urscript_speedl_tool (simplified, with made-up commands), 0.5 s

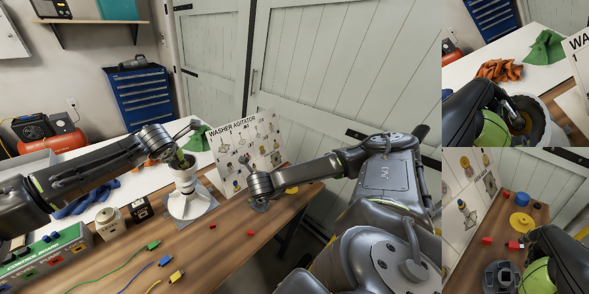R 161 535 432, -15 95 27, 87 0 50, 72, tips 15 -12 123, 15 106 123, 6 44 74, -10 40 67, -21 39 60. L -133 391 448, 27 95 17, 50 1 -87, 21, tips 15 -21 124, 15 -69 125, 7 -45 63, -11 -43 56, -22 -42 51. Base. Head -37 35. Camera 1404, 0 58 81, 100 0 0

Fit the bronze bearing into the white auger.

right: speedl(in_tool([-0.011, -0.002, 0.041, 0.00, 0.00, 0.00]), a=5)
right: rq_move(106)
right: set_thumb([0.000, 0.022, 0.003])
right: set_index([0.000, -0.025, 0.003])
right: set_middle([0.000, 0.000, 0.000])
right: set_ring([0.000, 0.000, 0.000])
right: set_little([0.000, 0.000, 0.000])
left: speedl(in_tool([0.001, 0.000, -0.003, 0.00, 0.00, 0.00]), a=5)
left: rq_move(193)
left: set_thumb([-0.001, 0.036, 0.006])
left: set_index([-0.004, -0.038, 0.008])
left: set_middle([0.000, 0.000, 0.000])
left: set_ring([0.000, 0.000, 0.000])
left: set_little([0.000, 0.000, 0.000])
set_base([0.000, 0.000, 0.000])
set_head([0.00, 0.00])
